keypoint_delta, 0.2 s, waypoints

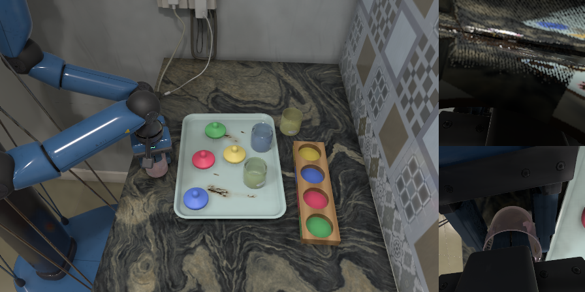R -178 731 577, -3 100 7, 96 1 27, 7. L -178 711 574, 26 25 -93, 96 0 27, 58. Base. Camera 752, -1 75 66, 100 1 0

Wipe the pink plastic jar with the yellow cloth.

R501503505485498477493503480 L501500499491500498509500503 B500500500
